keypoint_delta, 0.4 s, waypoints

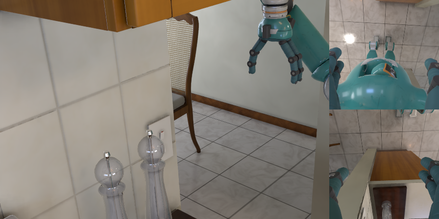R 256 398 1083, 0 100 -2, 72 -1 -70, 115, tips 0 -67 146, 12 65 147, -12 65 147. L 467 390 846, 0 100 0, -70 0 71, 126, tips 0 75 145, 12 -74 147, -12 -74 147. Camera 1624, -3 41 91, 100 8 0

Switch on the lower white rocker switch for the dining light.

R489554513498501446487494499t500512499i500489499m500489499 L500500500499500501499500501
